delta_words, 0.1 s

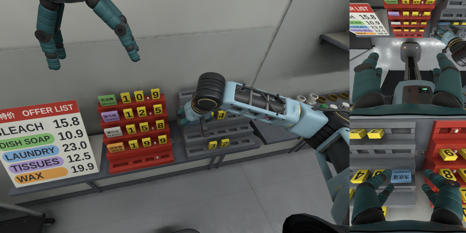R 65 439 371, -9 92 38, -98 -1 -20, 62, tips 18 -39 131, 19 39 131, -19 40 131, -19 -39 131. L -140 131 265, 0 100 0, 98 0 20, 112, tips 19 66 131, 19 -66 131, -19 -66 131, -19 66 131. Base. Head -11 49. Camera 1421, 0 75 66, 100 0 0

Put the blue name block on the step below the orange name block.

R right 15 down 18 away 18 tipaway 0 open 1t500500500i500500500m500500500r500500500 L right 0 B500500500 E500499
